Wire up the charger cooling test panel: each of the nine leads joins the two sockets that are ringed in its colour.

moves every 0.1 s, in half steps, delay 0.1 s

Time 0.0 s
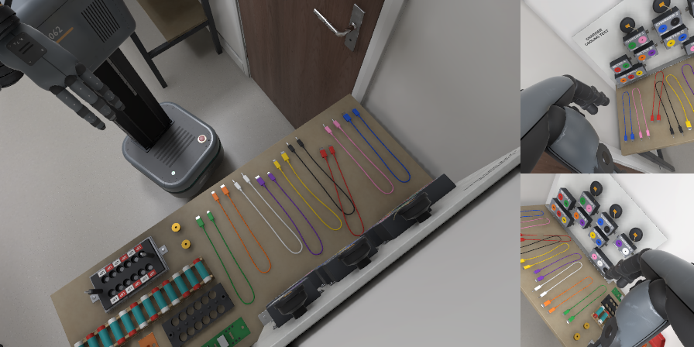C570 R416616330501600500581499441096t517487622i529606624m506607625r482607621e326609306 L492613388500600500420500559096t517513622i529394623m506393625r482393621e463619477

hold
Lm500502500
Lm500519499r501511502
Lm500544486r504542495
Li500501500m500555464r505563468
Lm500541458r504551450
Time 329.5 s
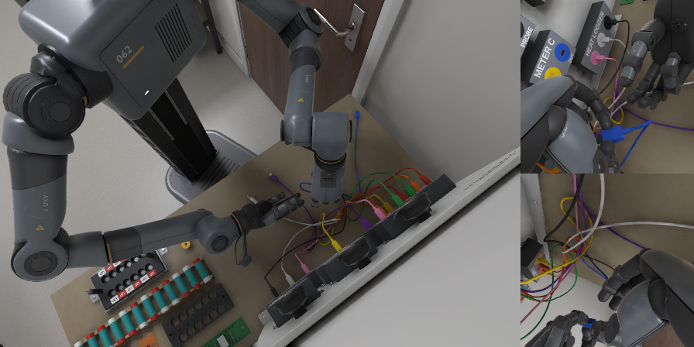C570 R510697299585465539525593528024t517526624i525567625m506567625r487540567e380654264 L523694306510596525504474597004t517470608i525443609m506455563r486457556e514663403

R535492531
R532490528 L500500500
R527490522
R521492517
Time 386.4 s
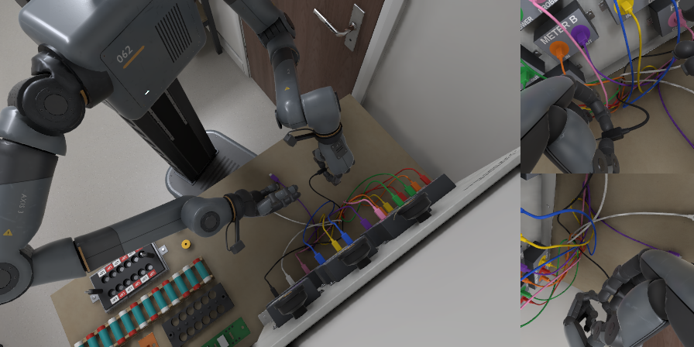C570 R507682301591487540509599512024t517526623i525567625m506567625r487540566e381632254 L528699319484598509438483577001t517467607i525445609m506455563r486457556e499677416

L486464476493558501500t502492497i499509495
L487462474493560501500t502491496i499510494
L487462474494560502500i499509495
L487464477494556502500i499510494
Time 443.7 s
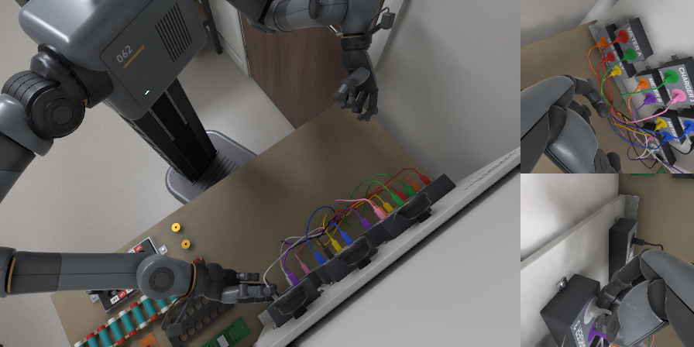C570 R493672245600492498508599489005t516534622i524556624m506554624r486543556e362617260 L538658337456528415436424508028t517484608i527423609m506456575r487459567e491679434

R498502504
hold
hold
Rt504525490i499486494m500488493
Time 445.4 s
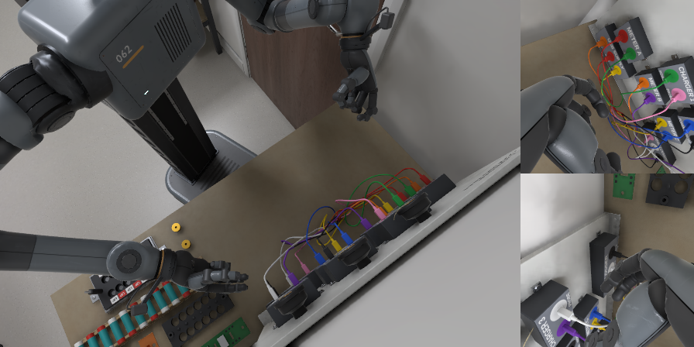C570 R475673253599490502510597479054t517512623i527582625m506582625r487540566e345621272 L537658337456528415436424508028t517484608i527423609m506456575r487459567e491679434

R499508595465486492500e475564540
R499506595465486492500e481566543
R500504590468486492500e485556540
R501506581472488494500e489546534
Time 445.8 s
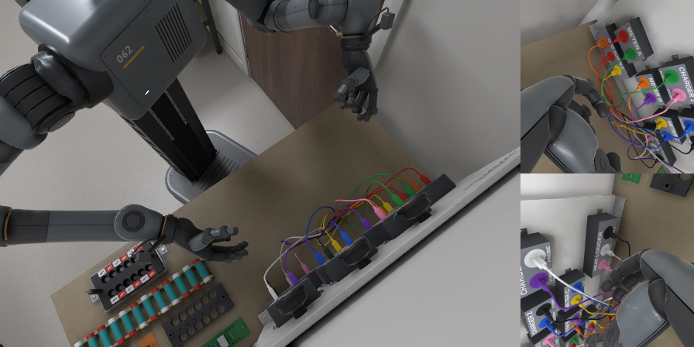C570 R475675273598486515519588456055t517511624i527583625m506582625r487540567e340634280 L537658337456528415436424508028t517484608i527423609m506456575r487459567e491679434

R502506560479490496500e495536527
R500502536488494497500e496520518
R501500517494496499500
hold
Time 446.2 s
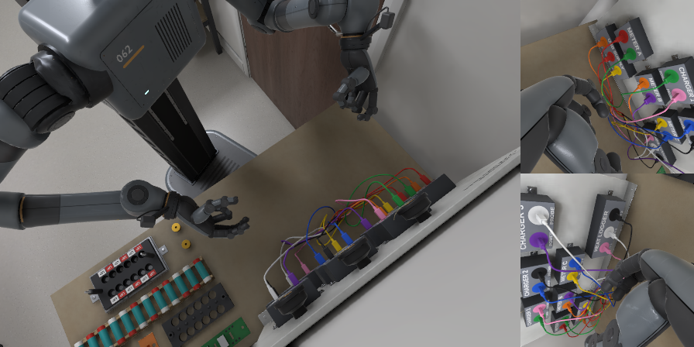C570 R475675287596486523525579444055t517511624i527583625m506582625r487540567e338642286 L538658338456528415436424508028t517484608i527423609m506456575r487459567e491679434

hold
hold
hold
hold
R497502500
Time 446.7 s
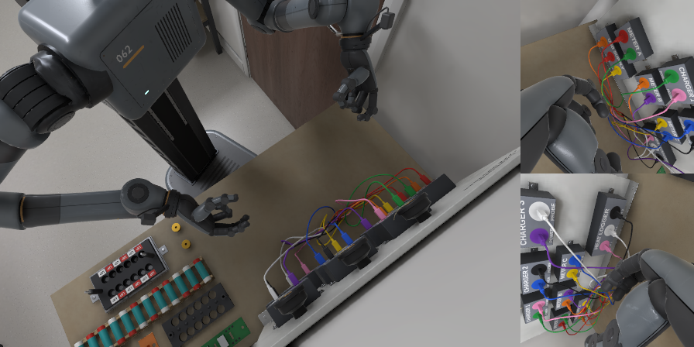C570 R475675287596486524525579444055t517511624i527583625m506582625r487540567e338641286 L537658337456528415436424508028t517484608i527423609m506456575r487459567e490679434

hold
hold
hold
hold
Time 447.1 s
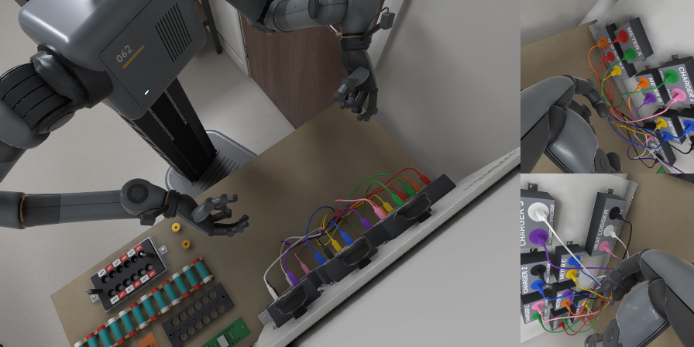C570 R474676287596486524525579444055t517511624i527583625m506582625r487540567e338641286 L537658337456528415436424508028t517484608i527423609m506456575r487459567e490679434

hold
hold
hold
hold
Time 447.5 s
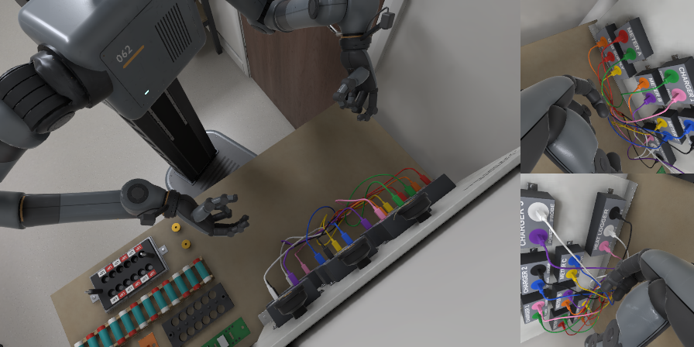C570 R474676287596486524525579444055t517511624i527583625m506582625r487540567e338641286 L537658337456528415436424508028t517484608i527423609m506456575r487459567e490679434

hold
hold
hold
hold
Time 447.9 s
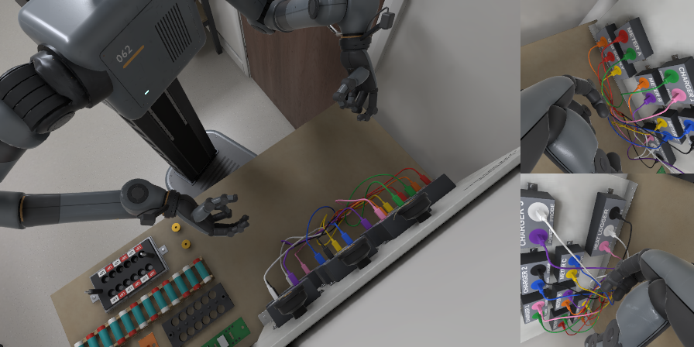C570 R474676287596486524525579444055t517511624i527583625m506582625r487540567e338641286 L537658337456528415436424508028t517484608i527423609m506456575r487459567e490679434

done
